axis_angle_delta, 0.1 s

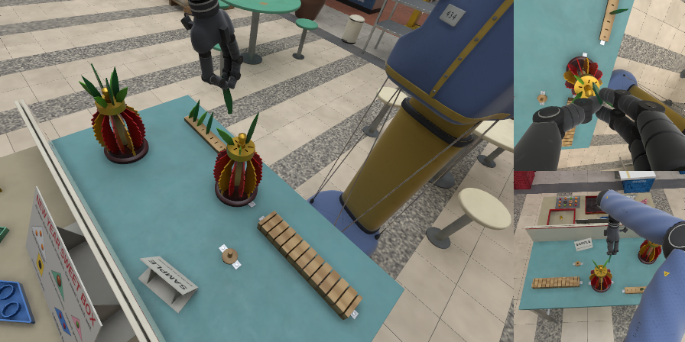R 829 -142 447, -29 -1 -96, -85 -45 26, 0, tips 0 -8 175, 15 8 178, -15 5 177. Base. Camera 1063 435 813, -37 -54 -76, -90 43 13

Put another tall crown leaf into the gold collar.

position: 0.5 4.5 -0.8; rotation: -0.03 -0.01 1.00 21.0; thumb: 0.0 0.7 -0.3; index: 0.0 -0.7 -0.3; middle: 0.0 -0.3 -0.1
base: 0.0 0.0 0.0
